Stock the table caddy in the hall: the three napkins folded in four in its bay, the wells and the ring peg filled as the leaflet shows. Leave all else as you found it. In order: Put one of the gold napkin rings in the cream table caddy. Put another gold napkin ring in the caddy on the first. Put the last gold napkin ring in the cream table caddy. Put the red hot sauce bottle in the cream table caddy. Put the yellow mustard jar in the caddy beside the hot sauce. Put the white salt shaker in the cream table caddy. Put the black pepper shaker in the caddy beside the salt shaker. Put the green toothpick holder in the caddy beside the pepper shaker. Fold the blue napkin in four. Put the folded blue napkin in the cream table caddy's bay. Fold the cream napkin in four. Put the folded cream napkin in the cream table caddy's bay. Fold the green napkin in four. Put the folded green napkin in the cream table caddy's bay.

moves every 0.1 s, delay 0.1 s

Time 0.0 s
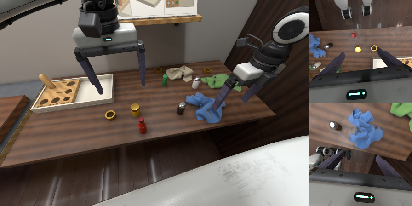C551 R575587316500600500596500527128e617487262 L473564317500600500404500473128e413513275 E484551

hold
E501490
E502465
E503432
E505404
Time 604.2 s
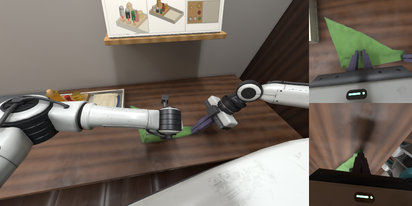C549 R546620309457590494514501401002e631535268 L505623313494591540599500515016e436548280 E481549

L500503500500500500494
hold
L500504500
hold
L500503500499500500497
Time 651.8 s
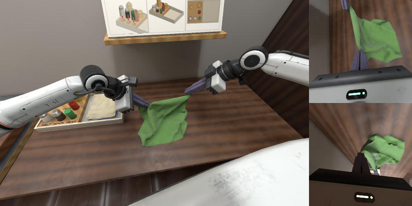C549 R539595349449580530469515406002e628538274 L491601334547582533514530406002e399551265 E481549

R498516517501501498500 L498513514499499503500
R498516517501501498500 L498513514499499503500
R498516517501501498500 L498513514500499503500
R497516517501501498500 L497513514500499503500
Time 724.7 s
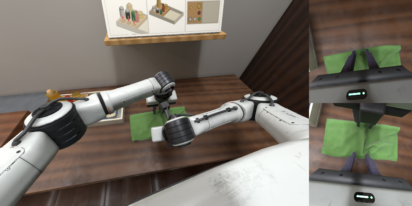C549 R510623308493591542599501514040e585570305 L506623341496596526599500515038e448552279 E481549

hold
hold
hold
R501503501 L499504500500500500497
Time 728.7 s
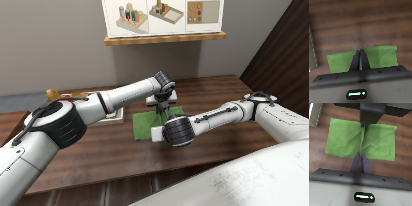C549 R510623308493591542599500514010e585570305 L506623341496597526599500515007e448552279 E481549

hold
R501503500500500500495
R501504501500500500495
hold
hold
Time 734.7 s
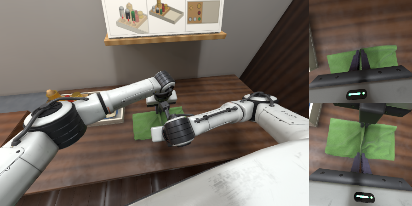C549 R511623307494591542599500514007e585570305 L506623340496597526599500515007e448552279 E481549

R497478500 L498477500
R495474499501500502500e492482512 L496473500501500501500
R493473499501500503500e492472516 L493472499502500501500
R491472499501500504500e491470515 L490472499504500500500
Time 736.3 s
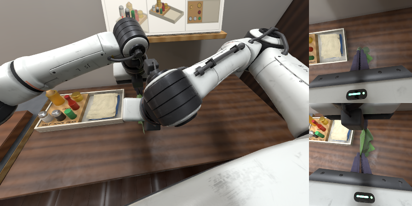C549 R487582304474585547597522514007e564530319 L482582337494592539599500515002e420533277 E481549

R475485497500500504500 L476486497500500501500
R474489498500500504500 L474489498
R472493499500499504500 L472493499500500501500
R470496500500499503500 L470496500
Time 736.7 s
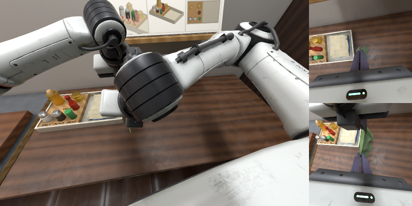C549 R476575303469583547595528514007e554527319 L471575336494592540599500514002e411530274 E481549

R470498500500500503500 L470498500500500501500
R470498500500500504500 L470499500
R470498500500500504500e480499496 L470498500
R470499500500500503500e479497495 L470498500499500501500
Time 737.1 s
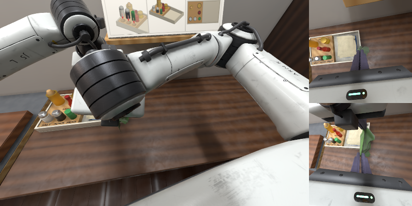C549 R463574303465581547594532514007e545527318 L458574336493591540599501515002e402531269 E481549

R470499500500500503500 L470499500
R470498501500500504500 L470499501500500501500
R470498500500500504500 L470498501
R470498501501500503500 L470498502500499501500
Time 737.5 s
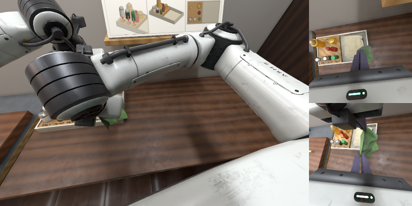C549 R448573303461579547592537513007e533527315 L443573336492592539599503514002e392531262 E481549

R471498503500500503500 L471498504500499502500
R473499509500500504500 L473499509500500502500
R475499514501500504500 L475499514500500502500
R477500517501500503500 L476500517501500502500
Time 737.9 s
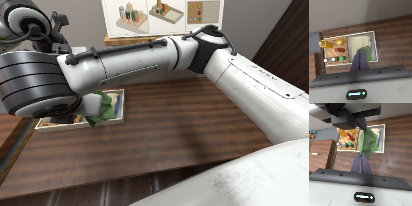C549 R435573306458577547590541513007e527529312 L430572339490592539599505515002e389531259 E481549

R478500520501500503500 L478500520501500503500
R478500521502501503500 L478500521501500503500
R479500521502501503500 L479499522501500503500
R480500522502500503500 L479500522501500503500
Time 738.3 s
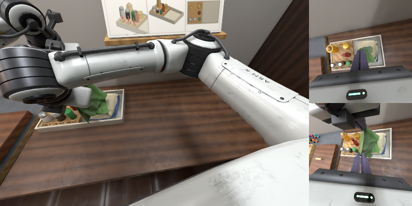C549 R426573314456575549589544513007e524530311 L422572347487591539599508515002e390531260 E481549

R482501523501500504500 L481501523501500504500
R484502522501501504500 L485502523501500505500
R487502521501501503500 L488503521501500505500
R492502516501500503500 L491502516501500504500
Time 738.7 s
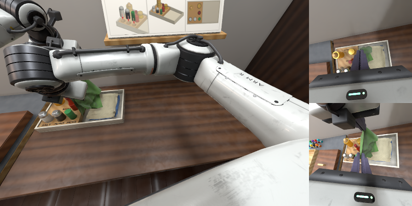C549 R418573324453572551587547513007e522532310 L413573357482590540598513515002e395530263 E481549

R496501511 L495501511501500503500
R499501506 L498500506
R499500501
hold
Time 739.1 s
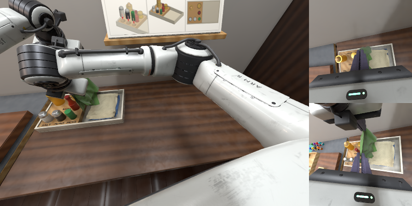C549 R416574329451571552586550513007e521534310 L411574362478589541597518515002e398529266 E481549

hold
hold
hold
hold
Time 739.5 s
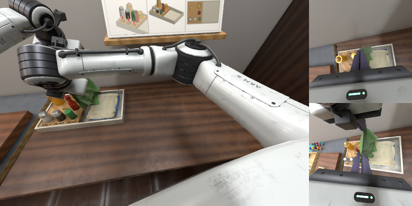C549 R416574329451571552586550513007e521534310 L411574362478589541597517515002e398529266 E481549

hold
hold
hold
hold
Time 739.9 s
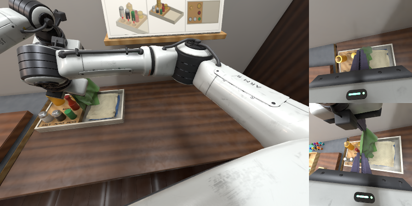C549 R416574329451570552586550513007e521534310 L411574362478589541597517515002e398529266 E481549

R500499500 L500499500
R501496498 L501496498
R502492495500501499500 L502492495500501499500
R504486491 L504486491500501498500
R506481487501500498500 L506482486500500498500
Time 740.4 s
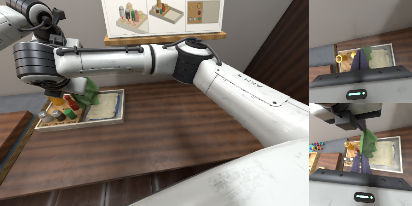C549 R416572327452571552586549512007e521532310 L411571360479589541598516514002e397528265 E481549

R511482483501500497500e500485499 L511483482500500497500
R514486479500500496500e501484499 L514488479500500496500
R517491477499500496500 L517492477500500496500
R519495475499499496500 L520495475500500496500
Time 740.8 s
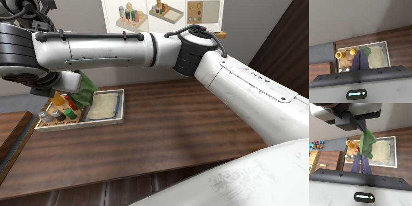C549 R420565321455572553588546513007e521527309 L416565353483589542598512514002e393526262 E481549

R521497475499499496500 L521497474499500496500
R521498475498500496500 L521498474499500496500
R522498477498500496500 L522498477499500497500
R523498480499500496500e506492502 L523499480499500497500
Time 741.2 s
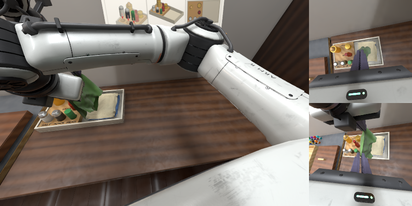C549 R429563309458576551590541513007e523525310 L425563342488590542599507514002e389527258 E481549

R526500486499499496500e510493504 L527500486499500497500
R529502491499499496500e513499506 L530501491
R532503496500500497500e516501507 L532503496500500499500
R533503499500500497500e521493507 L532503499500500499500
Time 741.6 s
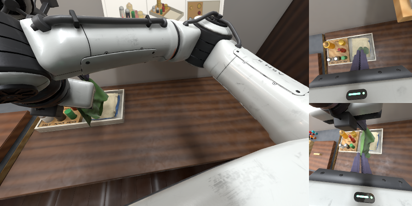C549 R441563303462578549592536514007e527523312 L436563335491591542599503514002e390527259 E481549

R532503500499500497500e524486506 L533503499500500498500
R532503499499500497500e524491506 L533502499
R532504499500500497500e521497505 L532503500500500499500
R531505500500500496500e522493504 L531505501500500499500
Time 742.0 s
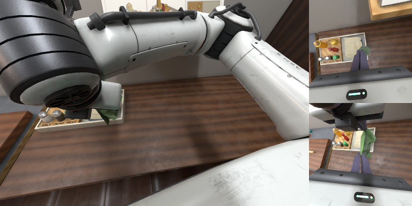C549 R455564302465580549593533514007e538520315 L451564335493591542599501514002e397527265 E481549

R528508501499500497500e523489502 L528508501500500498500
R524512501499500497500e521496503 L524513501
R521517502499500497500e517506504 L521517502500500498500
R518521503498500498500e516511504 L518520503500500498500
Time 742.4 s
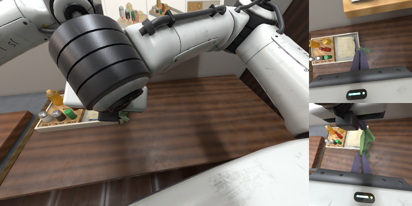C549 R468568302468581549595529514007e548517317 L463568335494591541599500514002e405528270 E481549

R517522504498500498500 L517521504500501498500
R516521504498500498500 L516522503500501498500
R514520503499500498500 L515520503500500498500
R513520503499500498500 L513520503499500498500
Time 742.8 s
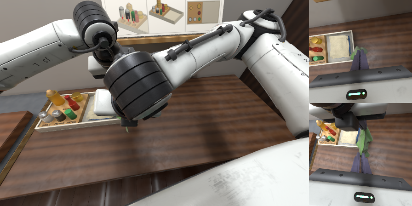C549 R476577303470583546595527514007e555523318 L471577336497591541599497514002e409533273 E481549

R512520503498499499500 L511519504499500498500
R511519504498499499500 L510519504500500498500
R511519503 L511519503500500498500
R511518503499500499500 L511519503500500498500
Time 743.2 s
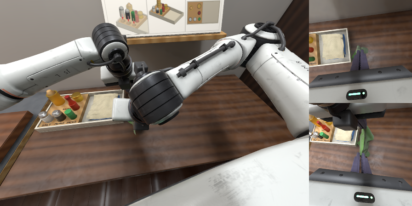C549 R481586305471585544596525514007e562528319 L476586338499592540599494514002e412537274 E481549

R512518504 L512517504499500498500
R513518504499500499500 L513517504499500498500
R513517503498500499500 L514517503500500498500
R513516504 L512517503500500498500
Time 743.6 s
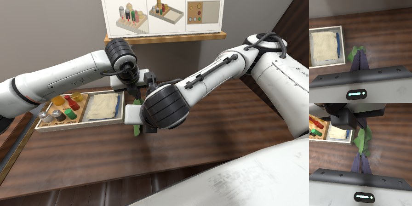C549 R486594306472586543596524514007e568533318 L482594339502592539599492514002e416542276 E481549

R513517504499499500500 L513517503499501498500
R513517503 L513517504499501498500
R514517503499500500500 L514517504499500498500
R514516504 L514516504499500498500
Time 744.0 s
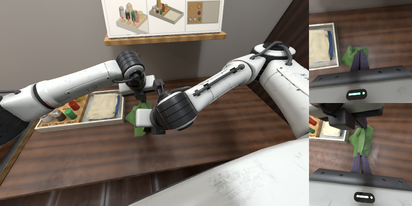C549 R493603308472587541596524514007e579539316 L488603341505593537598489514002e422547277 E481549

R515516504499500500500 L514515504500500497500
R515515504 L514515503500500497500
R515515504 L515515503499500497500
R515515504499500500500 L515515504499500498500
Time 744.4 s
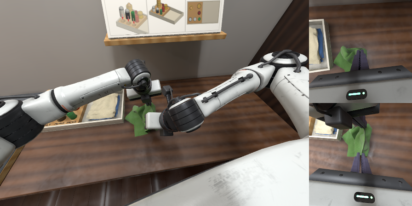C549 R499609310472587540596525514007e586542314 L494609342508593537598486514002e425550277 E481549

R515515504 L516515504499501498500
R516515504499500499500 L515515504499501498500
R515514503 L514514503499500497500
R513513503499500500500 L513512503
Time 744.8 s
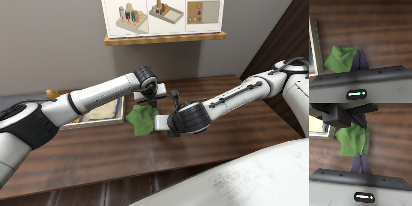C549 R506616311472588539596524514007e594544309 L501616344511593534598483514002e432553278 E481549

R509510502 L510509502500500499500
R506506501499500500500 L506506501500500499500
R503503500 L503503501
R501501500
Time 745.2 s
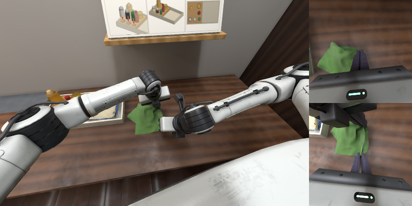C549 R510620312472588538596524514007e600546306 L505620345513593534597481514002e435555278 E481549

hold
hold
L499498500499500500524
L498495499499500500530
L495488499
